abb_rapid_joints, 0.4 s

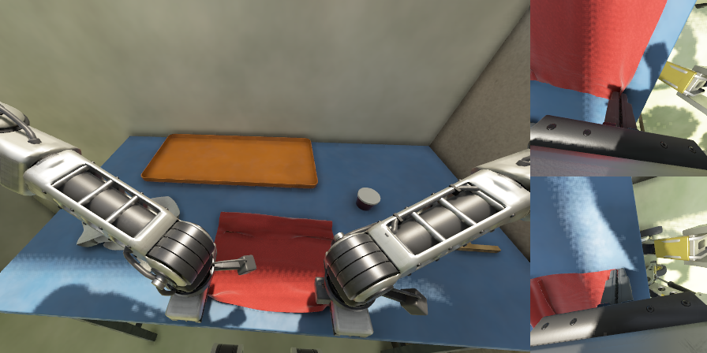R joints 85 32 -119 140 63 -81 24, 224 -131 14, 3 -12 -99, -100 2 -3, 2. L joints 89 32 -122 139 -116 77 21, 232 136 14, 3 12 -99, -100 2 -3, 2. Torso joints 391. Base. Camera 121 4 466, 70 3 -71, 4 -100 0
T_ROB_R: MoveAbsJ [84.9,31.7,-119.2,139.7,63.4,-80.6,24.0], vmax, fine, tool0;
T_ROB_R: g_MoveTo 2.0;
T_ROB_L: MoveAbsJ [88.7,32.1,-122.4,139.3,-115.9,77.0,21.2], vmax, fine, tool0;
T_ROB_L: g_MoveTo 2.1;
Set_torso [390.5];
Set_base [0.0,0.0,0.0];

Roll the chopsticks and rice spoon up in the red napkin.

T_ROB_R: MoveAbsJ [86.4,32.7,-118.1,139.8,65.8,-80.4,22.1], vmax, fine, tool0;
T_ROB_R: g_MoveTo 0.0;
T_ROB_L: MoveAbsJ [90.1,32.8,-121.4,139.1,-113.4,77.0,19.6], vmax, fine, tool0;
T_ROB_L: g_MoveTo 0.0;
Set_base [-0.1,0.0,0.0];
